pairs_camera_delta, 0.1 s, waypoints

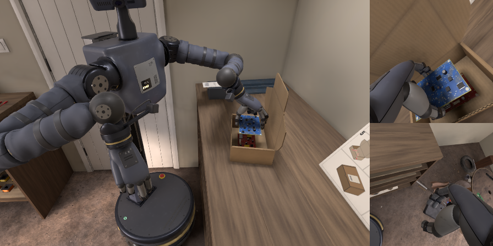R -123 161 542, -12 66 74, 55 67 -50, 37, tips 15 21 125, 24 72 125, 6 73 125, -10 40 66, -21 39 60. L 265 2 836, 7 79 61, -98 -7 20, 81, tips 15 0 124, 24 -96 125, 7 -97 125, -10 -41 60, -21 -40 55. Base. Camera 1439, -5 -83 -55

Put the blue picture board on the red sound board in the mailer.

R: position x=+0 y=-1 z=+0 rotation rx=+0.0 ry=+0.1 rz=-0.2 grip=+1 thumb thumb_x=+0 thumb_y=+0 thumb_z=+0 index index_x=+0 index_y=+0 index_z=+0 middle middle_x=+0 middle_y=+0 middle_z=+0 ring ring_x=+0 ring_y=+0 ring_z=+0 little little_x=+0 little_y=+0 little_z=-1 | L: position x=+1 y=+16 z=+7 rotation rx=+0.1 ry=-0.6 rz=-0.3 grip=-15 thumb thumb_x=+0 thumb_y=-5 thumb_z=+0 index index_x=+0 index_y=+2 index_z=+0 middle middle_x=+0 middle_y=+2 middle_z=+0 ring ring_x=+0 ring_y=+0 ring_z=+0 little little_x=+0 little_y=+0 little_z=+0 | base forward=+0 left=+0 turn_left=+0.0
